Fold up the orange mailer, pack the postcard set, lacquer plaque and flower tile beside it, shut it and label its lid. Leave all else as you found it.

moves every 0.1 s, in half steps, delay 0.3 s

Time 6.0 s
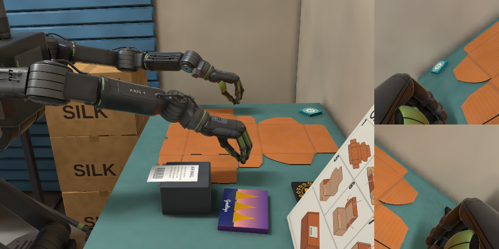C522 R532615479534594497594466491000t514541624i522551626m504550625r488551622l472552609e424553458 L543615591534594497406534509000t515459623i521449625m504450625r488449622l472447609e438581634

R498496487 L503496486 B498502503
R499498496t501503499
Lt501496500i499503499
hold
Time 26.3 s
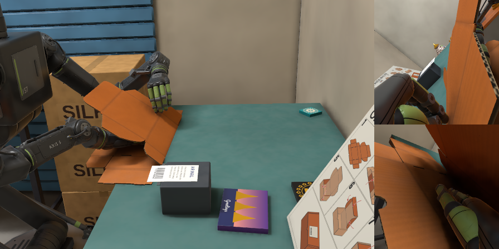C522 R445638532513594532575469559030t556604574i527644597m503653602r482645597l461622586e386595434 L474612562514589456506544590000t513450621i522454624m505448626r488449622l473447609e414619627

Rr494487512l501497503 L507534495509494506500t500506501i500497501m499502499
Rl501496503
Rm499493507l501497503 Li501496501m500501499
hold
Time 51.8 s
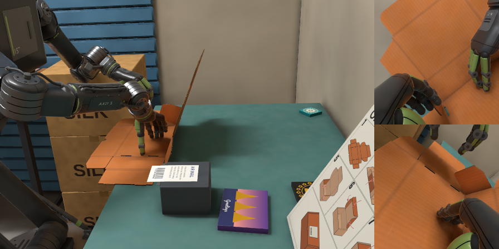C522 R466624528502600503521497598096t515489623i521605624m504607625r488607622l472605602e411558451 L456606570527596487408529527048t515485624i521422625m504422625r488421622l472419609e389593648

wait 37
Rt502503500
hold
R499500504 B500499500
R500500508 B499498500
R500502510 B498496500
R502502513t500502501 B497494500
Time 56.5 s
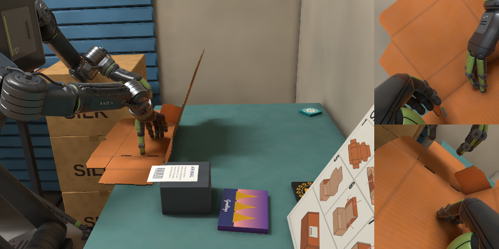C522 R466624528502600503521497598096t516489623i521605624m504607625r488607622l472605602e411559450 L454606568527595487408529527048t515485624i521422625m504422625r488421622l472419609e388593646

R510502524 B495487500
R511502527 B494486500
R513502527t499502500 B494485500
R511502529 B494485500
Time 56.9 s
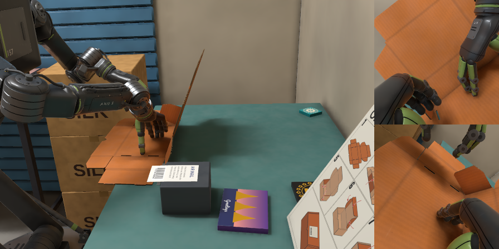C522 R466624528501600503521497598096t516490623i521605624m504607625r488607622l472605602e412559450 L452606562527595487408529527048t515485624i521422625m504422625r488421622l472419609e385593641

R511502527 B494485500
R513502527 B494486500
R513502527 B495486500
R511502527t499502501 B495486500
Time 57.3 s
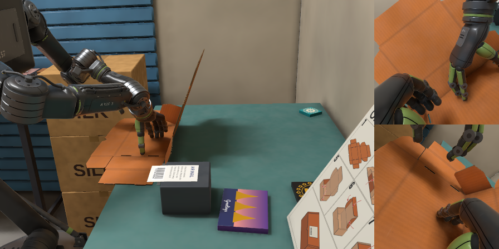C522 R466624528501600503521497598096t516490622i521605624m504607625r488607622l472605602e412560450 L449606556527596487408529527048t515485624i521422625m504422625r488421622l472419609e382593634

R511502525e510498522 B495487500
R510502520 B496489500
R507502518 B496490500
R507502516t498502500 B496491500
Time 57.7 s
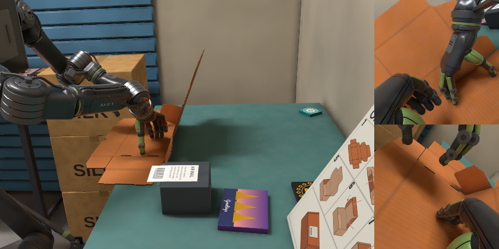C522 R466624528501600503521497598096t516490623i521605624m504607625r488607622l472605602e412560450 L446606550527596487408529527048t515485624i521422625m504422625r488421622l472419609e379593629

R504502511 B497493500
R502502509t498502500 B498495500
B499497500
R500502502
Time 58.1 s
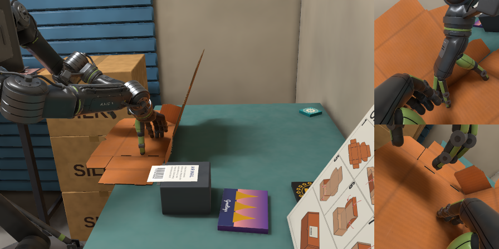C522 R466624528501600503521497598096t516491623i521605624m504607625r488607622l472605602e411560450 L444606547527595487408529527048t515485624i521422625m504422625r488421622l472419609e377593625

hold
hold
hold
hold
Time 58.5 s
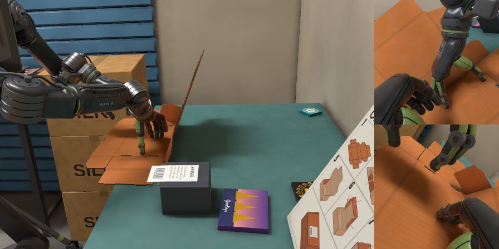C522 R466624528501600503521497598096t516490623i521605624m504607625r488607622l472605602e411560450 L443606546527596487408529527048t515485624i521422625m504422625r488421622l472419609e377593624

R498498500500500500500
hold
Le491508492
Rt500498501 Le474524475
Le461536458
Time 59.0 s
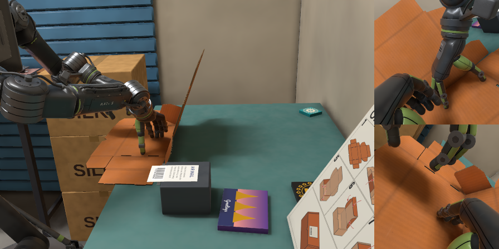C522 R466624528501600503521497598096t514491623i521605624m505607625r488607622l472605602e412560450 L444606546527596487408529527048t515485624i521422625m504422625r488421622l472419609e377593624

Rt501499500 Le457540449
Rt501499499 Le456538443
L500498500e458532443
Le473518462
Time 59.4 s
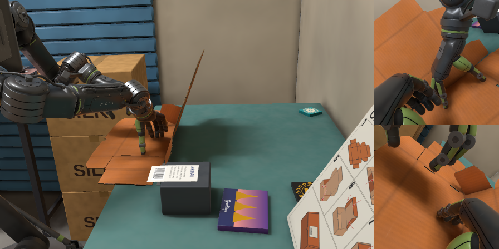C522 R466624528501600503521497598096t514490624i521605624m504607625r488607622l472605602e412560450 L443606546526596486408529527048t515485624i521422625m504422625r488421622l472419609e370600616

Rt501500500
Rt501501500
R498498500t501502500
hold
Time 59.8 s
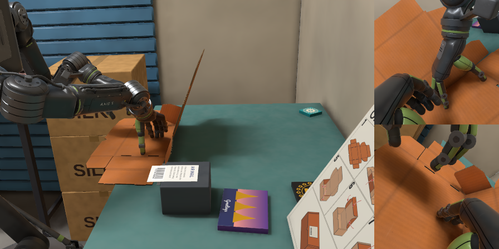C522 R466624528501600503521497598096t515490623i521605624m504607625r488607622l472605602e411560450 L444606546526596487408529527048t515485624i521422625m504422625r488421622l472419609e364604608

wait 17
L471512525496502481500
L445524552491504462500
L433530560491504453500
L439534553489504453500
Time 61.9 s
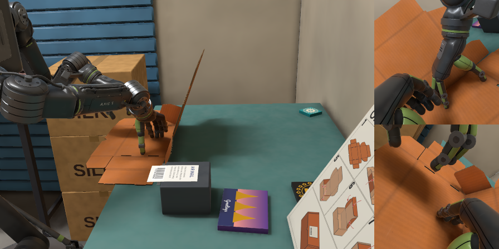C522 R466624528501600503521497598096t516491623i521605624m504607625r488607622l472605602e411560450 L443606546528595486409531527048t515485624i521422625m504422625r488421622l472419609e358603612

Rt499498501 L451544541490500455500
Rt499497501 L462550529490498459500
L470560519492498470500
Rt499499500 L486572509497498485500
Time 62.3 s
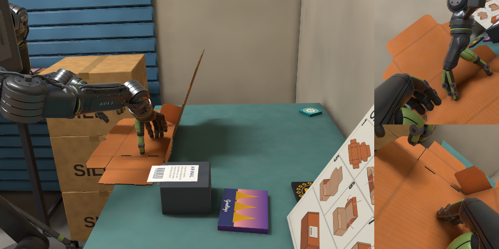C522 R465624528501600503521497598096t516490623i521605624m504607625r488607622l472605602e411560450 L431614559560577478428564525048t515485624i521422625m504422625r488421622l472419609e321594618

Rt500499500 L508560500
L531526496
Rt500499499 L538496495
L525478497
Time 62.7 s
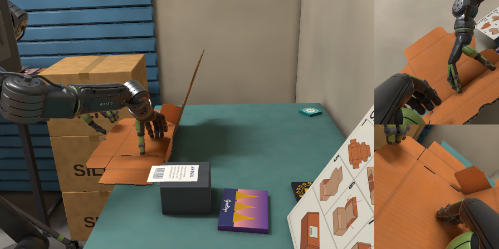C522 R465624528501600503521497598096t515488623i521605624m504607625r488607622l472605602e411560450 L428626561570567475437574522048t515485624i521422625m504422625r488421622l472419609e310595599

L515466497501500504500
Rt499500500 L513458496504500511500
L517452495507500518500e563492596
Rt500501501 L522448494508502522500t501498500e591488608
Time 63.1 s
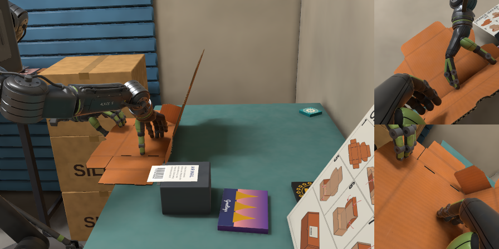C522 R466624528501600503521497598096t515487622i521605624m504607625r488607622l472605602e411560450 L434625561570567476436574522048t515485624i521422625m504422625r488421622l472419609e317597604

L530448492507502526500e614488594
Rt502503501 L541454488509500528500t501495500e630490566
Rt502504501m500500501 L554462486511500529500t501493500e637492539
Rt503505501i500501500 L562472486512502531500t502491500e642494516
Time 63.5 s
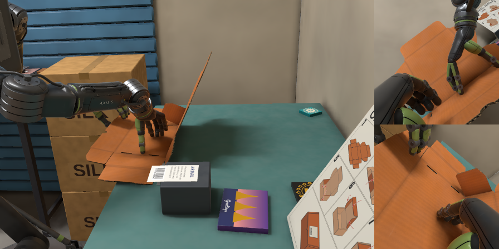C522 R466623529502600503521497598096t514486622i521605624m504606625r488607622l472605602e412559450 L439614560558579479425561526053t514489624i521422625m504422625r488421622l472419609e335595624

L566484484512502533500t502490500e638494494
Rt504506502m502497501 L568498485512500535500t503489500
Rt505505502 L564506484508500530500t503489500
Rt505505502m503496501 L554512486506502522500t503489500
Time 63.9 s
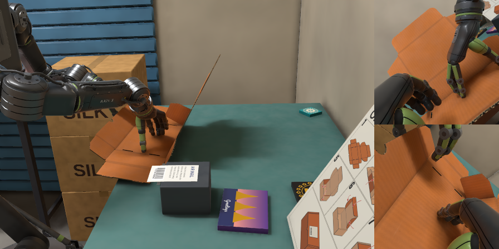C522 R466623528502600503521497598096t513487622i521606624m502609625r488607622l472605602e412559450 L449610559541590486415543530053t513490624i521422625m504422625r488421622l472419609e364594629

Rt504503500 L541514488504502513500t504489500
Rt503502500 L531514490501500506500
L522514492
Rt502501501 L515514495
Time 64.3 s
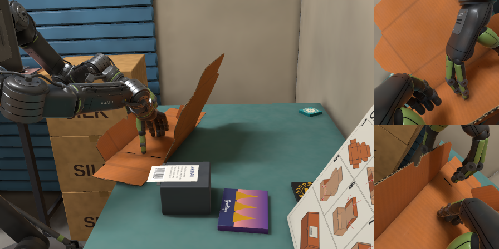C522 R466624528502600503521497598096t516491624i521606624m504606626r488607622l472605602e412560450 L461613557521597493408523532047t514484625i521422625m504422625r488421622l472419609e381592623

Rt501501500 L509508496t501498499
Rt500502500m501500499 L503502496t501499499
Lt500501499
Rt499501500 Lt500501500
